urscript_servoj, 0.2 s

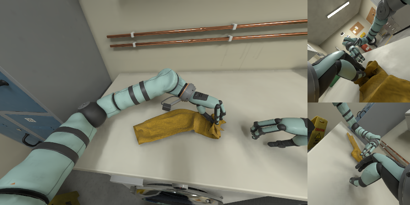R joints 36 77 3 122 136 -77 -8, 462 -220 32, 9 27 -96, 29 91 29, 29, tips 13 18 104, 18 60 105, 3 60 105. L joints 91 37 -53 88 146 -63 -37, 499 -101 42, -16 -52 -84, 26 80 -54, 0, tips 13 -29 104, 18 -41 105, 3 -41 106. Torso joints 104. Base. Head 15 24. Camera 255 23 328, 70 24 -67, 24 -97 -8
servoj([0.6343, 1.3461, 0.0585, 2.1232, 2.3778, -1.3471, -0.1369]) # right
rq_move(163) # right
set_thumb([0.013, 0.018, 0.104]) # right
set_index([0.018, 0.060, 0.105]) # right
set_middle([0.003, 0.060, 0.105]) # right
servoj([1.5806, 0.6519, -0.9299, 1.5348, 2.5442, -1.0918, -0.6535]) # left
rq_move(255) # left
set_thumb([0.013, -0.029, 0.104]) # left
set_index([0.018, -0.041, 0.105]) # left
set_middle([0.003, -0.041, 0.106]) # left
set_torso([0.104])
set_base([0.000, 0.000, 0.0000])
set_head([0.2602, 0.4193])

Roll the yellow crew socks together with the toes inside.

servoj([0.6679, 1.3228, 0.0160, 2.1281, 2.3391, -1.3249, -0.1253]) # right
rq_move(165) # right
set_thumb([0.012, 0.018, 0.104]) # right
servoj([1.4862, 0.6389, -0.8582, 1.5332, 2.5812, -1.0942, -0.7309]) # left
set_thumb([0.018, -0.067, 0.082]) # left
set_index([0.014, -0.016, 0.089]) # left
set_middle([0.005, -0.027, 0.097]) # left
set_base([0.000, 0.000, -0.0006])
set_head([0.2603, 0.4206])
